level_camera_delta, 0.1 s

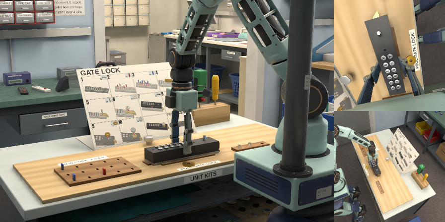R 45 461 1483, 0 100 0, 51 1 -86, 59. Base. Camera 1395, 0 23 97, 100 0 0

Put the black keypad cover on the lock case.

R500500499500500500512 B500500500
